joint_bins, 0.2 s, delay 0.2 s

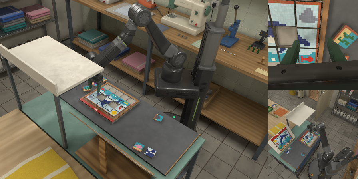R joints -28 49 79 0 52 149, 574 196 66, 0 0 -100, 85 -52 0, 56. Torso joints 452. Base. Camera 359 1421 1081, -2 -77 -63, -100 -2 6

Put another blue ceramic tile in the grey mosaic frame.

136 133 118 128 133 61 130 128 128 128 128
